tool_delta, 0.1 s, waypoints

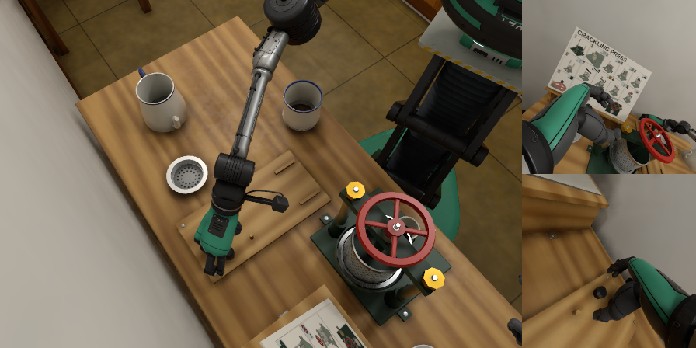R -98 863 221, 0 100 0, -41 0 -91, 81, tips 15 -2 124, 23 95 126, 6 93 125, -10 40 66, -21 39 60. L 351 595 72, -81 42 40, 44 0 90, 53, tips 14 -13 125, 23 -80 126, 6 -81 126, -10 -40 66, -21 -39 60. Base. Camera 917, -3 91 42, 100 3 0

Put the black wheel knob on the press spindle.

R500499517500501502480t500512500i500491500m500488500r500500500l500500499 L500500500 B500500500
